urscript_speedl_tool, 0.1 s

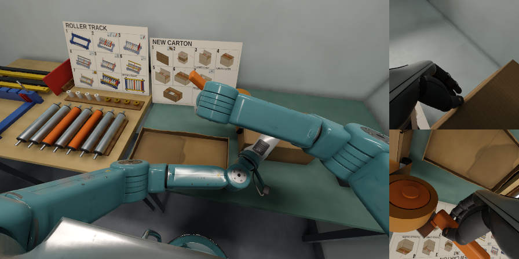R 55 333 404, 26 15 95, -48 88 -1, 16, tips 17 30 124, 22 63 126, 4 59 123. L 275 450 316, 57 54 61, -37 84 -40, 5, tips 15 -37 124, 21 -57 125, 4 -58 125. Base. Head 12 52. Camera 574, 0 79 62, 100 0 0

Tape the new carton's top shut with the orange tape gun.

speedl(in_tool([-0.016, 0.021, -0.001, 0.15, 0.02, -0.70]), a=5) # right
rq_move(253) # right
set_thumb([0.000, 0.000, 0.000]) # right
set_index([0.000, 0.000, 0.000]) # right
set_middle([0.000, 0.000, 0.000]) # right
speedl(in_tool([0.000, 0.000, 0.000, 0.00, 0.00, 0.00]), a=5) # left
rq_move(158) # left
set_thumb([0.000, 0.000, 0.000]) # left
set_index([0.000, 0.000, 0.000]) # left
set_middle([0.000, 0.000, 0.000]) # left
set_base([0.000, 0.000, 0.00])
set_head([0.00, 0.00])
